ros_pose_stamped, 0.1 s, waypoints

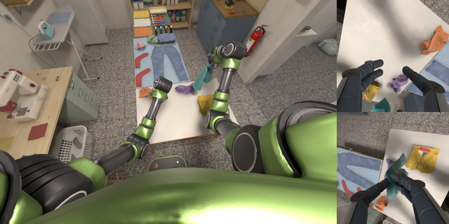R 674 -392 1238, 33 -9 -94, -90 -34 -28, 0, tips 0 -12 144, 12 2 147, -12 5 146. L 580 -38 1086, 10 -9 -99, 91 41 5, 41, tips 0 29 145, 12 -28 146, -12 -28 147. Base. Head -9 63. Camera 97 -12 1771, 45 -7 -89, -15 -99 0
right_pose: {position: {x: 0.6737, y: -0.3916, z: 1.2382}, orientation: {x: -0.803, y: 0.571, z: -0.162, w: 0.057}}
right_gripper: {position: 0.0000}
right_thumb: {thumb_x: 0.0000, thumb_y: -0.0121, thumb_z: 0.1439}
right_index: {index_x: 0.0115, index_y: 0.0018, index_z: 0.1466}
right_middle: {middle_x: -0.0115, middle_y: 0.0052, middle_z: 0.1464}
left_pose: {position: {x: 0.5805, y: -0.0378, z: 1.0856}, orientation: {x: 0.544, y: 0.836, z: -0.011, w: 0.068}}
left_gripper: {position: 0.0406}
left_thumb: {thumb_x: 0.0000, thumb_y: 0.0294, thumb_z: 0.1455}
left_index: {index_x: 0.0115, index_y: -0.0284, index_z: 0.1465}
left_middle: {middle_x: -0.0115, middle_y: -0.0283, middle_z: 0.1466}
base: {forward: 0.0000, left: 0.0000, turn_left: 0.000}
head: {pan: -0.152, tilt: 1.100}

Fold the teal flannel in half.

right_pose: {position: {x: 0.6733, y: -0.3914, z: 1.2385}, orientation: {x: -0.803, y: 0.572, z: -0.157, w: 0.056}}
right_thumb: {thumb_x: 0.0000, thumb_y: 0.0131, thumb_z: 0.1304}
right_index: {index_x: 0.0115, index_y: -0.0196, index_z: 0.1343}
right_middle: {middle_x: -0.0115, middle_y: -0.0160, middle_z: 0.1351}
left_pose: {position: {x: 0.5807, y: -0.0366, z: 1.0855}, orientation: {x: 0.542, y: 0.838, z: -0.007, w: 0.068}}
left_gripper: {position: 0.0411}
left_thumb: {thumb_x: 0.0000, thumb_y: 0.0291, thumb_z: 0.1454}
left_index: {index_x: 0.0115, index_y: -0.0284, index_z: 0.1470}
left_middle: {middle_x: -0.0115, middle_y: -0.0285, middle_z: 0.1469}
base: {forward: 0.0003, left: 0.0005, turn_left: 0.000}
head: {pan: -0.160, tilt: 1.100}
